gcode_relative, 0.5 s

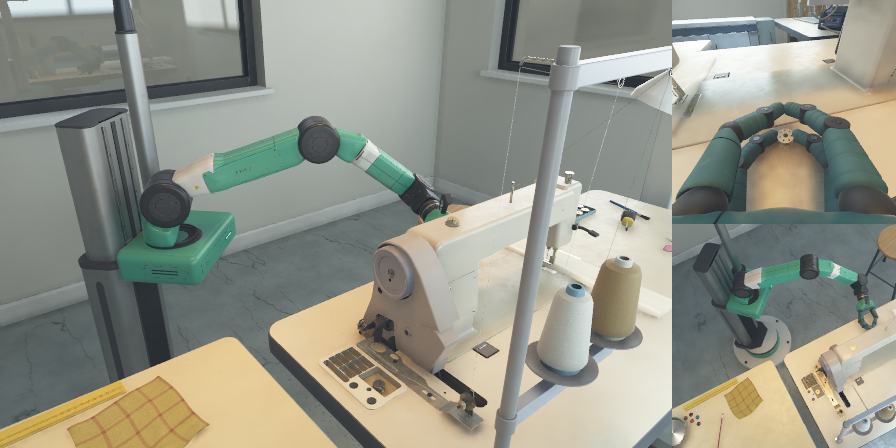R 781 -12 24, 48 -82 -32, -86 -51 0, 0, tips 18 -6 146, 18 7 146, -18 16 146, -18 -14 146. Camera 642 -1097 601, -14 90 -42, 99 15 -1

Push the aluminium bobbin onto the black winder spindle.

G91 G1 X-10.1 Y-2.7 Z24.1 A4.1 B0.2 C-0.5 S0.0
